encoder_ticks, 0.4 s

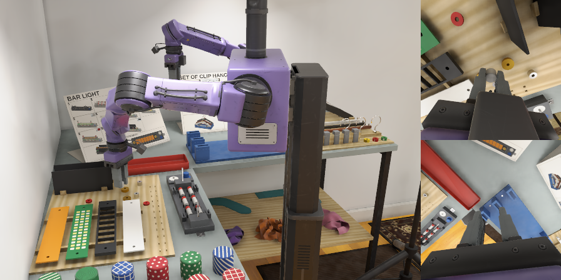R joints 148 95 54 123 -27 -142 -82, 383 -404 1132, 0 -1 -100, -20 -98 1, 32. L joints 101 8 53 83 -55 -67 63, 511 15 885, 0 0 -100, -37 -93 0, 21. Torso joints 818. Base. Camera 92 1304 1540, 8 -93 -36, -100 -8 -1
3731,3131,2659,3445,1741,432,1112,32,3199,2140,2650,2997,1426,1287,2766,21,818,0,0,2048

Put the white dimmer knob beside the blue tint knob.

3729,3135,2661,3443,1742,425,1117,32,3173,2063,2670,2915,1451,1261,2722,0,818,0,0,2088
